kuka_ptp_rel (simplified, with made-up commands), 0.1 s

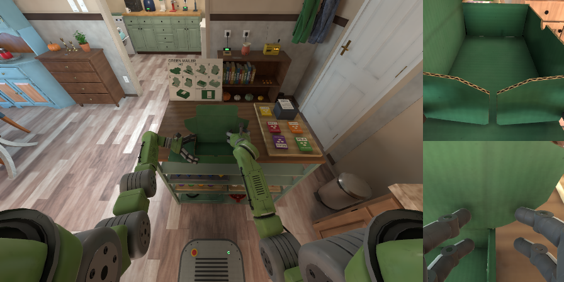R joints -12 -38 78 67 -1 -58 120, 627 -137 1017, 87 -4 -50, -1 -100 7, 44, tips 18 -30 146, 18 30 146, -18 30 146, -18 -30 147. L joints 13 24 32 23 112 -123 28, 589 77 934, -1 -95 -31, -100 1 -1, 126, tips 18 80 142, 18 -80 140, -18 -81 142, -18 80 142. Torso joints 735. Base. Head 0 50. Camera 110 1 1578, 64 0 -77, 0 -100 0

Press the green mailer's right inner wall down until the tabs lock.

R: PTP_REL {A1 3.39, A2 -0.83, A3 0.38, A4 0.36, A5 10.07, A6 0.55, A7 -11.46}
R: GRIP(55.9)
L: SET_thumb({thumb_x 0.0, thumb_y 16.0, thumb_z -6.0})
L: SET_index({index_x 0.0, index_y -23.0, index_z -7.0})
L: SET_middle({middle_x 0.0, middle_y -33.0, middle_z -8.0})
L: SET_ring({ring_x 0.0, ring_y 32.0, ring_z -8.0})
